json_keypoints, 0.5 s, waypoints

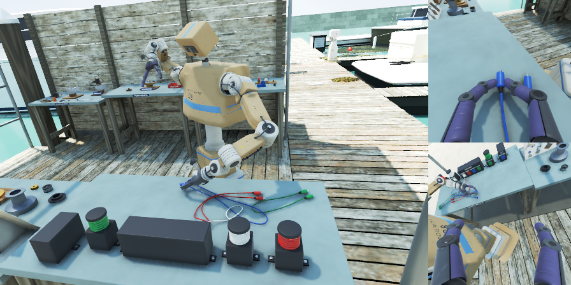R 221 -281 1283, 42 54 -73, 46 -82 -34, 126, tips 0 -74 146, 0 74 147. L 399 284 896, 31 -76 -57, -93 -38 0, 8, tips 0 14 145, 0 -10 146. Base. Camera 879 1206 1562, -53 -74 -41, -78 61 -8
{"right": {"points": [170.5, -345.5, 1371.2, 187.3, -221.1, 1308.1, 254.5, -341.1, 1258.7], "thumb": [0.0, -74.4, 146.1], "index": [0.0, 73.6, 146.7]}, "left": {"points": [361.7, 375.4, 964.8, 386.0, 279.0, 896.2, 412.2, 289.7, 896.3], "thumb": [0.0, 14.5, 145.3], "index": [0.0, -10.4, 146.1]}, "base": [0.0, 0.0, 0.000]}

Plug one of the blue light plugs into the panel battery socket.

{"right": {"points": [170.3, -345.4, 1371.2, 187.1, -221.1, 1308.1, 254.3, -341.1, 1258.7]}, "left": {"points": [366.9, 387.1, 989.4, 444.6, 324.8, 921.7, 455.6, 341.5, 921.9], "thumb": [0.0, -16.6, 127.0], "index": [0.0, 32.0, 114.7]}, "base": [-0.1, 0.0, 0.000]}
